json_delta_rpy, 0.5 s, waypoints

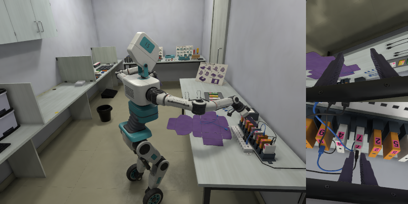R 619 -651 142, 55 -40 -73, 58 82 -1, 16. L 427 330 212, 33 -47 -82, 82 58 0, 70. Base. Camera -564 -1269 860, 45 80 -40, 86 -51 -6

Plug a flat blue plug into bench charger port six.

{"right": {"position": {"x": -33.0, "y": 46.2, "z": 80.4}, "rotation": {"roll": 15.0, "pitch": -4.2, "yaw": -21.8}, "grip": 0.15}, "left": {"position": {"x": -0.1, "y": 0.2, "z": -0.1}}, "base": {"forward": -0.2, "left": 0.0, "turn_left": 0.0}}
